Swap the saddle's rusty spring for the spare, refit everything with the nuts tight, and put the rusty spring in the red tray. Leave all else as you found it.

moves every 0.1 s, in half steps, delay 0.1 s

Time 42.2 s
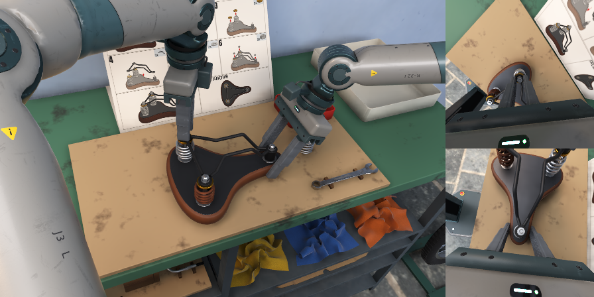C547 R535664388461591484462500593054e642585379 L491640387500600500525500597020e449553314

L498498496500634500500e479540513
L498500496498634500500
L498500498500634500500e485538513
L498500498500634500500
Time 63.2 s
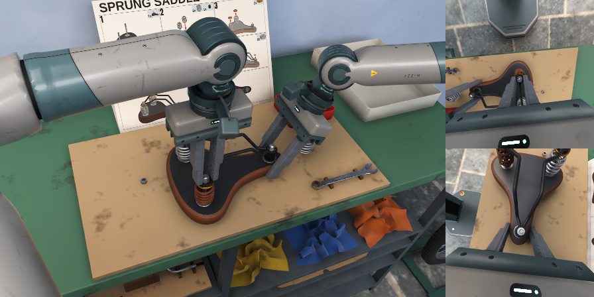C547 R535664388461591484462500593054e642585379 L502640359500600500406500466020e431575313

L498500498500634500500
L500500498500630500500e497532510
L498500498500594500500
L500498496500550500500
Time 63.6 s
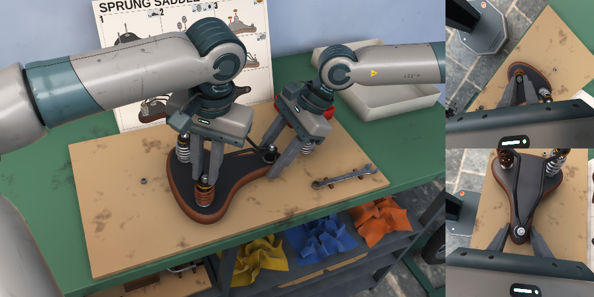C547 R535664388461591484462500593054e642585379 L502640359500600500409500542020e430580315

L498498496500518500500
L498498496500504500480
hold
hold
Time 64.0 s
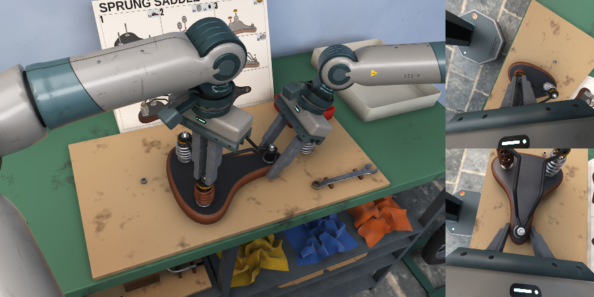C547 R535664388461591484462500593054e642585379 L502640359500600500416500554012e430581315

hold
L500500498500494500500
L500500498500460500500
L500498498500416500500e502484496
L500498498500384500500
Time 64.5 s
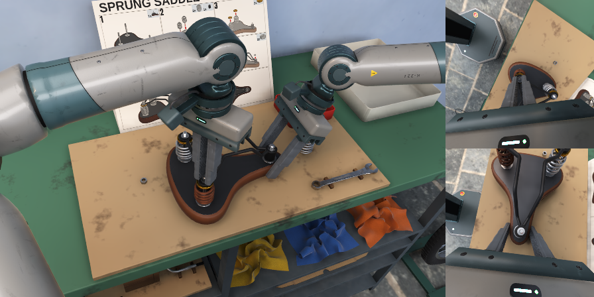C547 R535664388461591484462500593054e642585379 L502640359500600500413500549012e430581315

L498498498500370500500e503470490
L498498498500366500500
L498498498500366500500e505466490
L498498498500366500500
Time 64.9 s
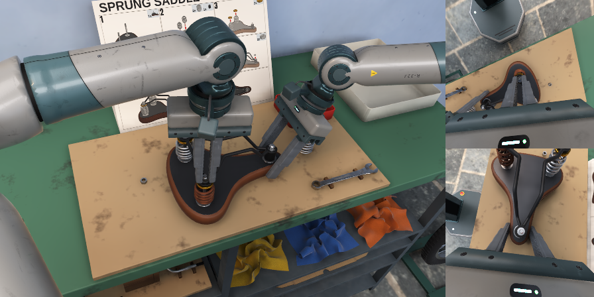C547 R535664388461591484462500593054e642585379 L502640359500600500402500478012e430576313

L498498498500366502500
L498498498500366502500e509466491
L500498498500366502500
L500498498500366502500e515460491
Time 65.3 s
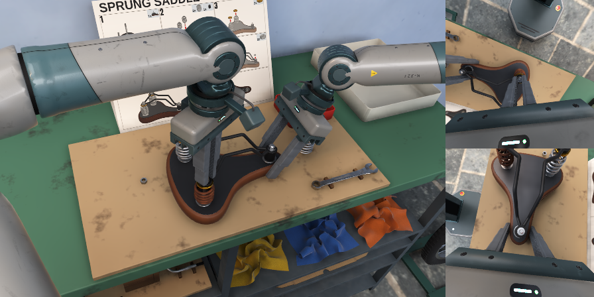C547 R535664388461591484462500593054e642585379 L502640359500600500448500415012e431570312

L498498498500364502500
L498498498500364500500e517458489
L498498498500366500500
L498498498500366500500
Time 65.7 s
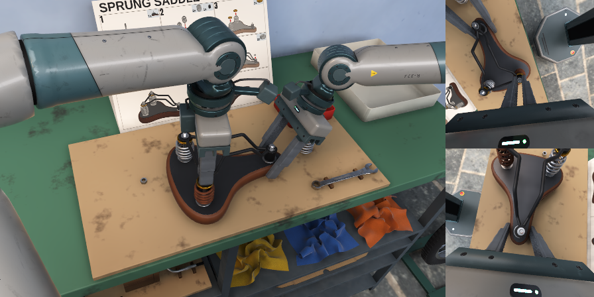C547 R535664388461591484462500593054e642585379 L502640359500600500526500403012e433563309

L498498498500366502500e523458489
L500498498500366502500
L500498498500366500500e529452488
L500498498500364500500
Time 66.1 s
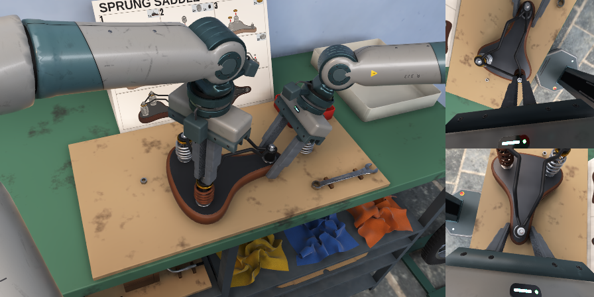C547 R535664388461591484462500593054e642585379 L502640359500600500587500451012e436556307

L500498498500364500500
L500498498500366500500e533454488
L500498498500366500500
L500498498500366500500e543448485
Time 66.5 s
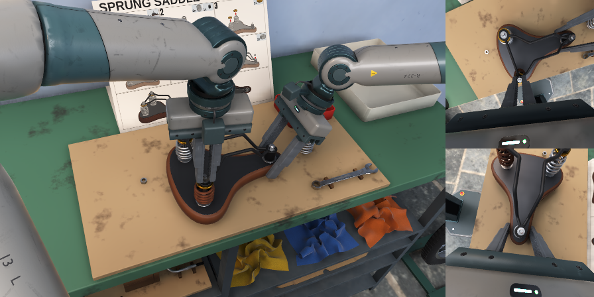C547 R535664388461591484462500593054e642585379 L502640359500600500596500530012e441547304

L500498498500366500500
L500498498500366500500
L500498498500370500500e553452487
L500498498500406500500
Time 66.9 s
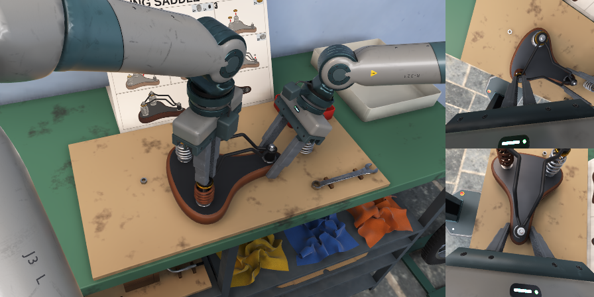C547 R535664388461591484462500593054e642585379 L502640359500600500545500589012e449538301

L500498498500450502500
hold
L498498498500496500500
hold
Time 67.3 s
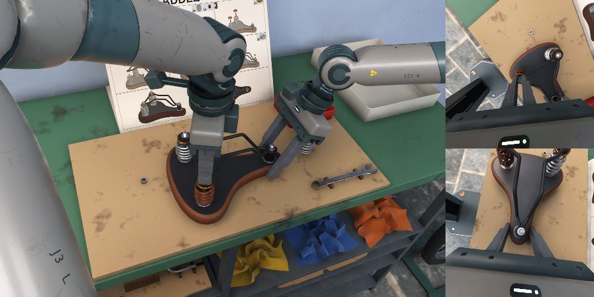C547 R535664388461591484462500593054e642585379 L502640359500600500505500600012e454533300

hold
L500498498502502500510
L500498498502502500508
L500498498500500500500
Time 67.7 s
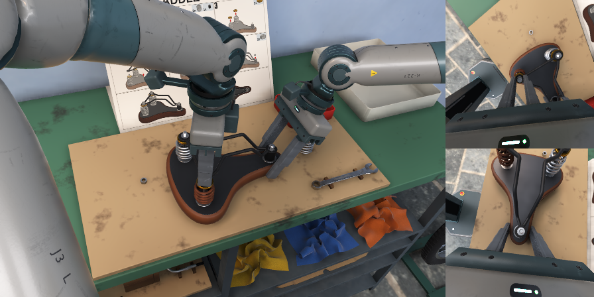C547 R535664388461591484462500593054e642585379 L502640359500600500505500600022e454533300

hold
L498500496500520500500e475528512
L498500496500562500500
L498500496500602500500
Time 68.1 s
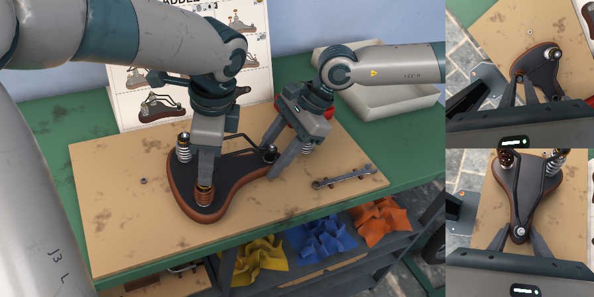C547 R535664388461591484462500593054e642585379 L502640359500600500511500599020e454534300

L498498498500626500500
L498498498500632500500
L500498498500634500500e457560521
L498498498500634500500
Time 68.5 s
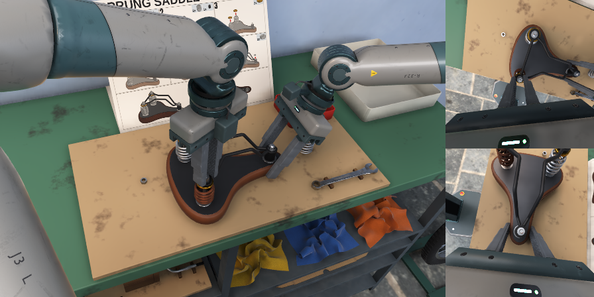C547 R535664388461591484462500593054e642585379 L502640359500600500574500567020e444544303

L500498498500634500500e469552518
L498498498500634500500
L500498498500634500500e477548519
L500498496500634500500
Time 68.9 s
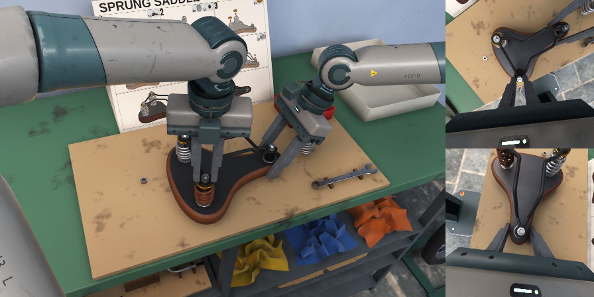C547 R535664388461591484462500593054e642585379 L502640359500600500600500493020e438553306

L498498498500634500500e481546517
L498500498500634500500
L498500498500634500500e487542515
L500500496500634500500
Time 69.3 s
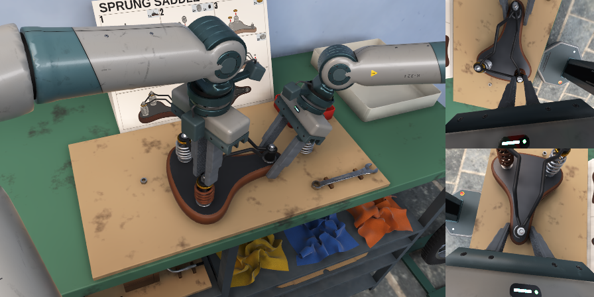C547 R535664388461591484462500593054e642585379 L502640359500600500564500423020e434561309

L500498496500634500500
L500498496500636500500e491542515
L498500498500636500500
L498500498500634500500
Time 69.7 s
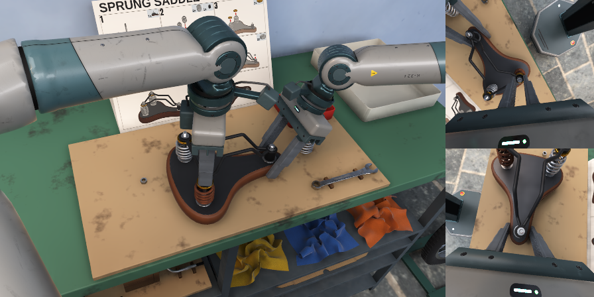C547 R535664388461591484462500593054e642585379 L502640359500600500489500401020e432568311

L498500498500634500500e493538512
L498500498500634500500e495526508
L500500498502632500500e498518506
L500500498500630500500
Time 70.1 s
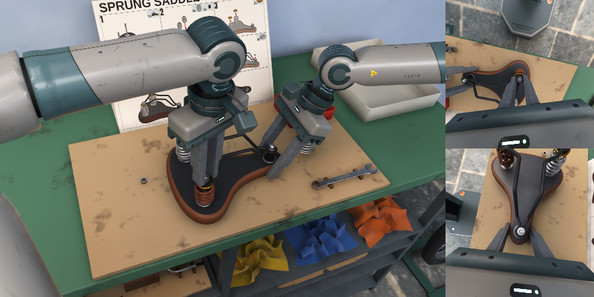C547 R535664388461591484462500593054e642585379 L502640359500600500421500439020e431574313

L500500496500630500500e497528510
L500500496500632500500
L498500498500634498500e495532508
L498498498500618498500
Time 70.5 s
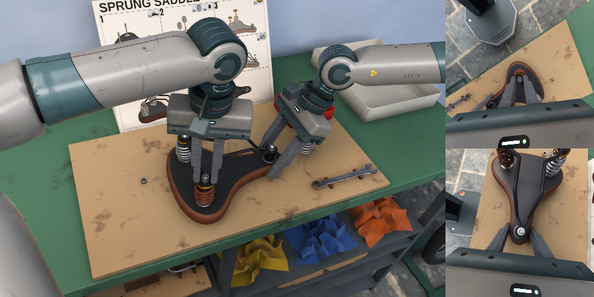C547 R535664388461591484462500593054e642585379 L502640359500600500401500513020e430578314

L498498498500576500500
L500498498500536500500
hold
L500498496500502500480
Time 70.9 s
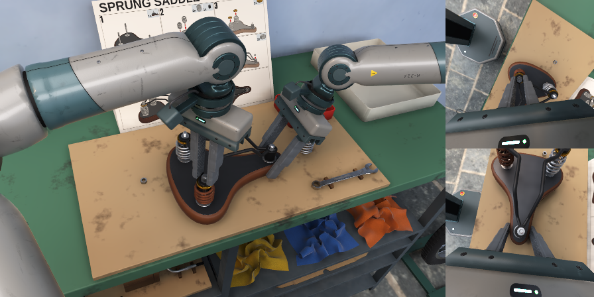C547 R535664388461591484462500593054e642585379 L502640359500600500416500554020e430581315

hold
L498498496
hold
L498498496500484500500
L498498498500442500500
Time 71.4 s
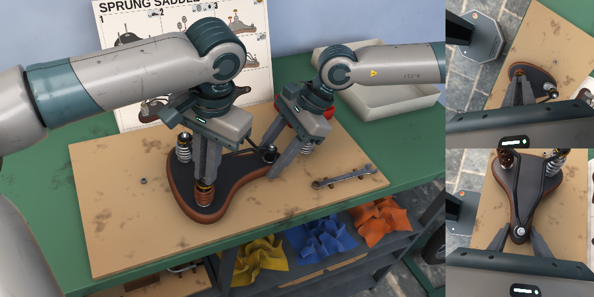C547 R535664388461591484462500593054e642585379 L502640359500600500416500554012e430581315

L498498498500402500500e500480494
L498498496500376500500
L498498496500368500500
L498498496500366500500e507468492
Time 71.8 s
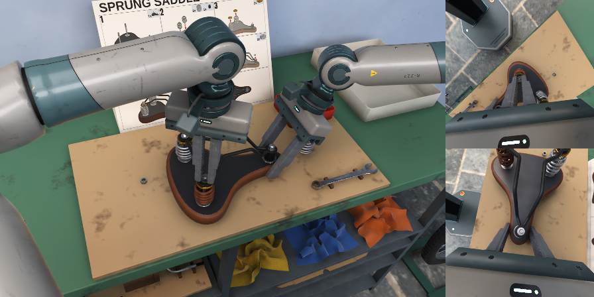C547 R535664388461591484462500593054e642585379 L502640359500600500401500510012e430578314

L500498496500366500500
L500498498500366502500e509462491
L500498498500366502500
L500498498500366502500e511464491
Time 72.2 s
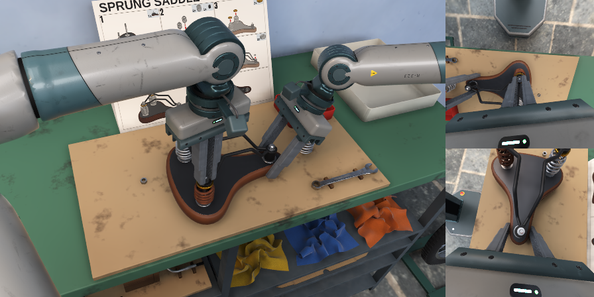C547 R535664388461591484462500593054e642585379 L502640359500600500423500436012e431573312

L500498498500364500500
L500498498500364500500e513462491
L500498498500366500500
L500498498500366500500e517460491
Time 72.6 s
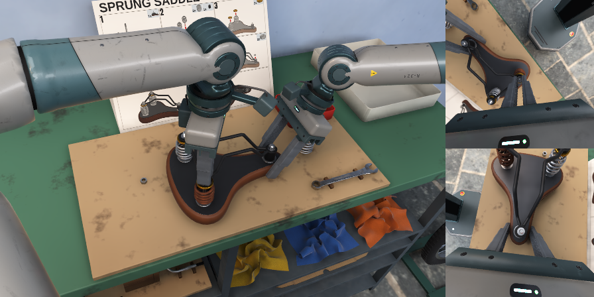C547 R535664388461591484462500593054e642585379 L502640359500600500504500400012e433564310

L500498498500366500500
L500498498500364500500e521458489
L500498498500366500500
L500498500500366500500e527456490
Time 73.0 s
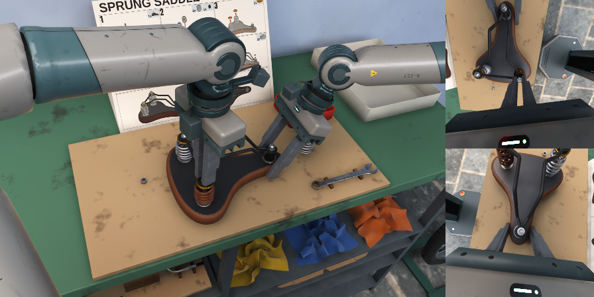C547 R535664388461591484462500593054e642585379 L502640358500600500575500434012e436557307

L500498500500366500500
L500498500500364500500e531454488
L500498500500364500500
L500498500500366500500e537452488
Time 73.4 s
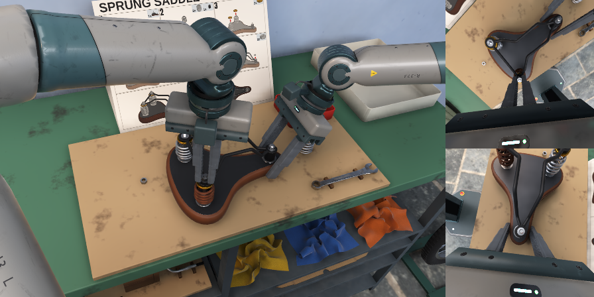C547 R535664388461591484462500593054e642585379 L502640358500600500600500498012e439551305

L500498500500366500500
L498498500500366500500e543450487
L498498498500366500500
L498498498500366500500
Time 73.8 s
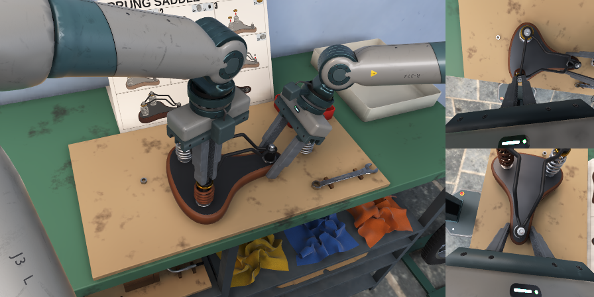C547 R535664388461591484462500593054e642585379 L502640359500600500571500570012e445542303

L498498498500382500500e549458489
L498498498500422500500
hold
hold
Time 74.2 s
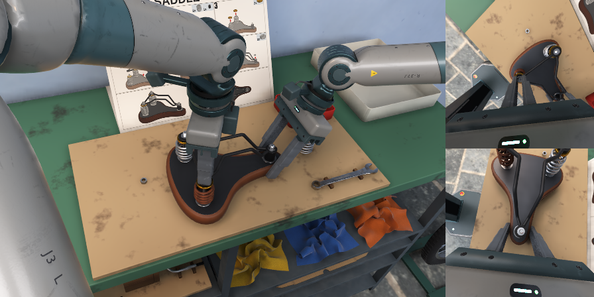C547 R535664388461591484463500593054e642585379 L502640359500600500509500600012e453534300

hold
hold
L498498498500500502510
L498498498500500500508
